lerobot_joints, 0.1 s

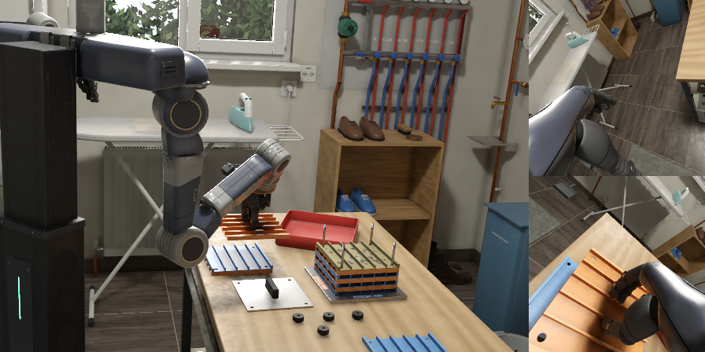R joints 38 6 -19 115 36 -100 -54, 394 -206 120, 2 -1 -100, 68 74 1, 29, tips 15 24 124, 24 67 125, 6 68 125, -10 42 56, -22 42 51. L joints -94 -66 144 125 79 -113 18, 336 359 363, 0 0 -100, -100 0 0, 96, tips 15 12 123, 21 -106 124, 4 -106 125, -13 -107 122, -28 -104 102. Torso joints 658. Base. Camera -1060 -1127 746, 82 50 -28, 54 -84 6
{"right_j1.pos": 38.0, "right_j2.pos": 6.0, "right_j3.pos": -18.9, "right_j4.pos": 114.7, "right_j5.pos": 36.1, "right_j6.pos": -100.0, "right_j7.pos": -53.6, "right_grip.pos": 30, "right_thumb_x.pos": 15.0, "right_thumb_y.pos": 23.5, "right_thumb_z.pos": 124.3, "right_index_x.pos": 24.2, "right_index_y.pos": 67.2, "right_index_z.pos": 125.4, "right_middle_x.pos": 6.0, "right_middle_y.pos": 67.6, "right_middle_z.pos": 125.3, "right_ring_x.pos": -10.5, "right_ring_y.pos": 42.4, "right_ring_z.pos": 56.2, "right_little_x.pos": -22.0, "right_little_y.pos": 41.9, "right_little_z.pos": 51.0, "left_j1.pos": -94.5, "left_j2.pos": -66.2, "left_j3.pos": 143.7, "left_j4.pos": 124.7, "left_j5.pos": 79.0, "left_j6.pos": -112.8, "left_j7.pos": 18.5, "left_grip.pos": 100, "left_thumb_x.pos": 15.0, "left_thumb_y.pos": 12.0, "left_thumb_z.pos": 123.1, "left_index_x.pos": 21.1, "left_index_y.pos": -105.7, "left_index_z.pos": 124.2, "left_middle_x.pos": 4.0, "left_middle_y.pos": -106.2, "left_middle_z.pos": 125.3, "left_ring_x.pos": -12.5, "left_ring_y.pos": -106.9, "left_ring_z.pos": 121.5, "left_little_x.pos": -28.1, "left_little_y.pos": -104.4, "left_little_z.pos": 102.2, "t1.pos": 657.7, "forward.pos": 0.0, "left.pos": 0.0, "turn_left.pos": 0.0}

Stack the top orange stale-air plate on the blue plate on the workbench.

{"right_j1.pos": 35.8, "right_j2.pos": -2.4, "right_j3.pos": -20.6, "right_j4.pos": 112.6, "right_j5.pos": 31.7, "right_j6.pos": -90.3, "right_j7.pos": -57.3, "right_grip.pos": 14, "right_thumb_x.pos": 16.1, "right_thumb_y.pos": 42.3, "right_thumb_z.pos": 119.5, "right_index_x.pos": 22.8, "right_index_y.pos": 56.7, "right_index_z.pos": 122.7, "right_middle_x.pos": 5.5, "right_middle_y.pos": 60.4, "right_middle_z.pos": 122.3, "right_ring_x.pos": -10.7, "right_ring_y.pos": 42.6, "right_ring_z.pos": 55.9, "right_little_x.pos": -21.6, "right_little_y.pos": 42.0, "right_little_z.pos": 51.1, "left_j1.pos": -94.5, "left_j2.pos": -66.2, "left_j3.pos": 143.6, "left_j4.pos": 124.7, "left_j5.pos": 79.0, "left_j6.pos": -112.8, "left_j7.pos": 18.5, "left_grip.pos": 100, "left_thumb_x.pos": 15.0, "left_thumb_y.pos": 12.0, "left_thumb_z.pos": 123.1, "left_index_x.pos": 21.1, "left_index_y.pos": -105.7, "left_index_z.pos": 124.2, "left_middle_x.pos": 4.0, "left_middle_y.pos": -106.2, "left_middle_z.pos": 125.3, "left_ring_x.pos": -12.5, "left_ring_y.pos": -106.9, "left_ring_z.pos": 121.5, "left_little_x.pos": -28.1, "left_little_y.pos": -104.4, "left_little_z.pos": 102.2, "t1.pos": 657.8, "forward.pos": -0.1, "left.pos": -0.3, "turn_left.pos": 0.0}
